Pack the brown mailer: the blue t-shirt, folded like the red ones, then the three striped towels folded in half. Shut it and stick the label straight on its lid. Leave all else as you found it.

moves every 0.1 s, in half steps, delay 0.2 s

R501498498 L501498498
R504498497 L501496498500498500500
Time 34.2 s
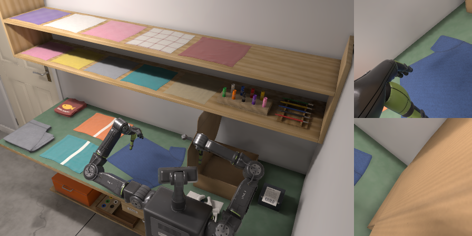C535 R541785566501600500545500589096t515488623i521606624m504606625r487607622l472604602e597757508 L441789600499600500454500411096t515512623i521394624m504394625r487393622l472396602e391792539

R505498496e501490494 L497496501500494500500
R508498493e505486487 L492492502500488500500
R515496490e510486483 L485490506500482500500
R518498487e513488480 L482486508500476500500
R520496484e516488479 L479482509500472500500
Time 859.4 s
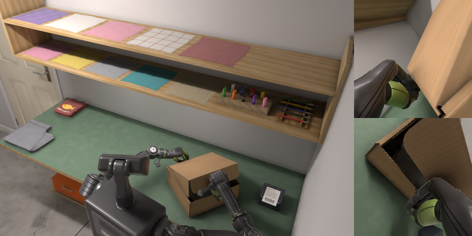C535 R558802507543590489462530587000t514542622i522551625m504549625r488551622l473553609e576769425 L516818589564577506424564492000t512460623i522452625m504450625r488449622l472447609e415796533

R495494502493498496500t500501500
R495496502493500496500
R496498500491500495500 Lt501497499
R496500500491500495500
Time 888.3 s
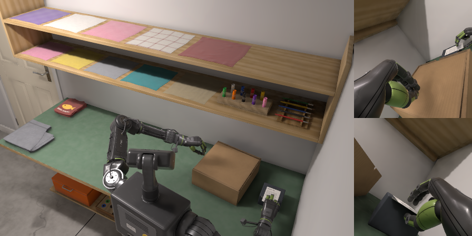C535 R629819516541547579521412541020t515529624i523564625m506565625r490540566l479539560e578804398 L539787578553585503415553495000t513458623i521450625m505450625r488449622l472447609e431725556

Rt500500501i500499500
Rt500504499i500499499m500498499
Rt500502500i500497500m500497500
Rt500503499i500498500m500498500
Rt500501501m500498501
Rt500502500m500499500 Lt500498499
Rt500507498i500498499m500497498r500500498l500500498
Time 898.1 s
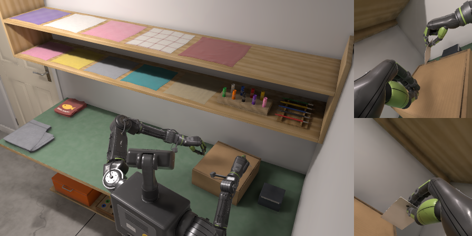C535 R591782555545553572527415545000t515542623i523553625m507553625r490543556l478542551e547817445 L539787578553585503415553495000t513459622i521450625m505450625r488449622l472447609e431725556

R458506538e497490526
R458506538e499488527 Lt501498500
R460506539502500501500e502486526
R463504537502502501500e503484527
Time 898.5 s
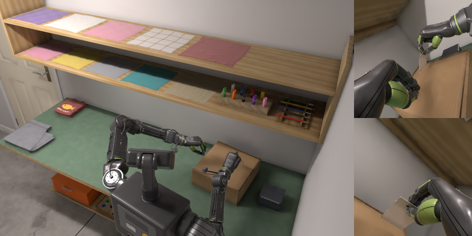C535 R581784564545553572528415545000t515542623i523553625m507553625r490543556l478542551e546815451 L539787578553585503415553495000t513459623i521450625m505450625r488449622l472447609e431725556

R470506529e503486523
R478504520e505490516
R485500510e506492510
R495498502
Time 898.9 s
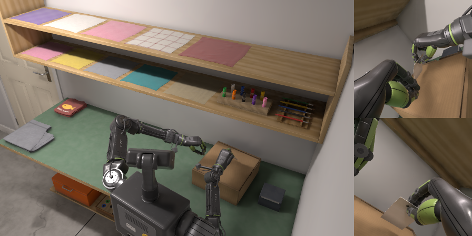C535 R574785572546553571528415545000t515542623i523553625m507553625r490543556l478542551e547812455 L539787578553585503415553495000t513459623i521450625m505450625r488449622l472447609e431725556

hold
hold
hold
hold
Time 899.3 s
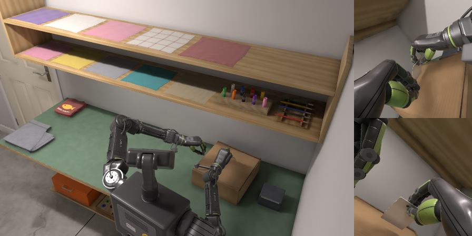C535 R573785572545553572528415545000t515542623i523553625m507553625r490543556l478542551e547812455 L539787578553585503415553495000t514459623i521450625m505450625r488449622l472447609e431725556

Rt500509497i499494498m499493496
R502498497
hold
R504498497
hold
R502496497
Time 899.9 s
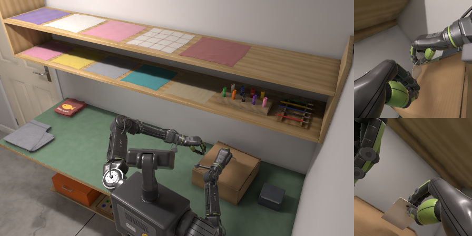C535 R574785572545553572528415545000t515542623i523553625m507553624r490543556l478542551e547812455 L539787578553585503415553495000t513459623i521450625m505450625r488449622l472447609e431725556

hold
R500498496
R499500497e509496500
R499502497e517496498
R502506497e517496498
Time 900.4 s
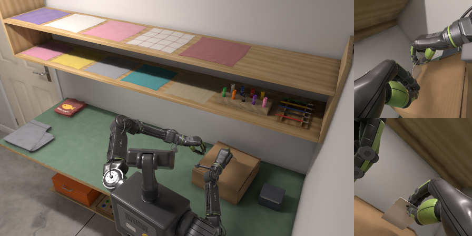C535 R574785572545553572528415545000t515542623i523553625m507553624r490543556l478542551e548812455 L539787578553585503415553495000t513459623i521450625m505450625r488449622l472447609e431725556

R502510497e515496497
R501510498e514496496
R501510498500498500500e514496496
R499510497e514498496
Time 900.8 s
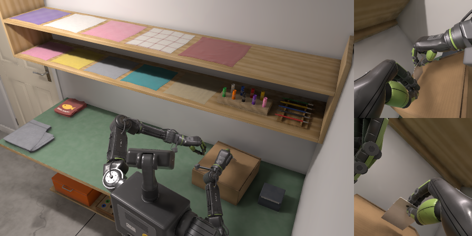C535 R574788572545553572528415545000t515542623i523553625m507553624r490543556l478542551e552811454 L539787578553585503415553495000t513459623i521450625m505450625r488449622l472447609e431725556

R499510497e514498496
R498512495e514496496
R499510493e513496493
R498510492e512498495
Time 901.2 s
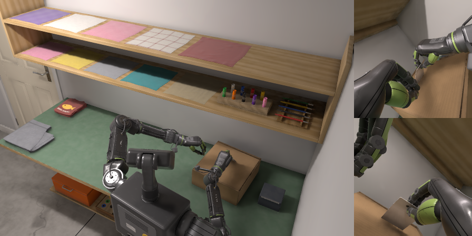C535 R574790572545553572528415545000t515542623i523553625m507553624r490543556l478542551e555811453 L539787578553585503415553495000t513459623i521450625m505450625r488449622l472447609e431725556

R496510491499500502500e508500493
R494508490
R495508488
R495510488
